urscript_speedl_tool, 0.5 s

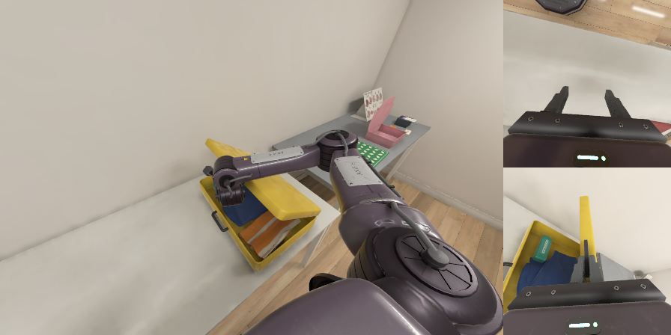R -80 447 515, -11 37 92, 50 -78 37, 8. L -411 600 -18, -18 96 19, -73 0 -68, 70. Base. Head -35 40. Camera 806, 0 64 77, 100 0 0

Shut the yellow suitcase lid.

speedl(in_tool([-0.007, -0.102, 0.003, -0.15, -0.01, -0.21]), a=5) # right
rq_move(236) # right
speedl(in_tool([-0.001, 0.000, 0.001, 0.00, 0.00, 0.00]), a=5) # left
rq_move(94) # left
set_base([0.000, 0.000, 0.000])
set_head([0.00, 0.00])
